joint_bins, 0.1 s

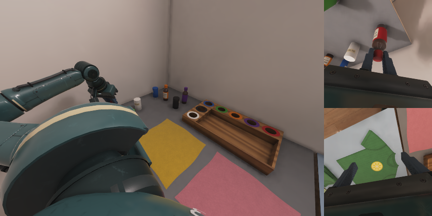R joints 124 64 -84 118 -58 113 -118, 320 -267 261, 0 0 -100, 0 100 0, 110. L joints 90 144 -81 120 86 -76 24, 132 626 109, 28 29 -92, -73 68 -1, 22. Torso joints 279. Base. Camera 78 73 423, 45 68 -58, 83 -56 0

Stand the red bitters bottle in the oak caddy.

128 128 128 128 128 128 128 255 128 126 134 129 131 123 129 38 129 128 128 128
